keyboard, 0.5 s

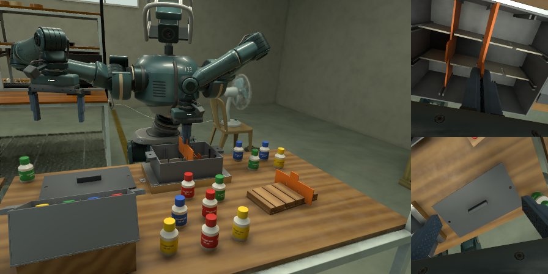R -407 218 758, -1 100 0, -100 -1 -9, 110. L -54 344 974, 0 100 0, -93 0 -37, 2. Base. Camera 492, 2 32 95, 100 -6 0

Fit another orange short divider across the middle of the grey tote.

L> a1 f58 x2
